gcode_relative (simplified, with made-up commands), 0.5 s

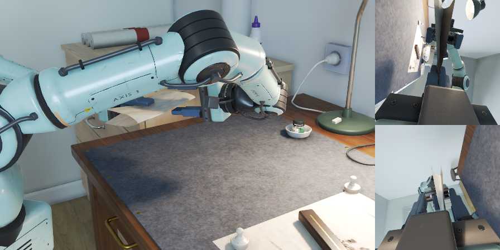R 372 -315 152, 20 97 -14, -3 -13 -99, 50. L 315 -263 150, -21 -98 0, 0 0 100, 6. Camera -534 -608 464, 89 26 -37, 27 -96 -3

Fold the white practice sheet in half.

T1 G91 G1 X2.4 Y-0.5 Z-0.1 A0.0 B0.0 C0.0 S24.9
T2 G91 G1 X0.1 Y0.0 Z0.0 A0.0 B0.0 C0.0 S5.4
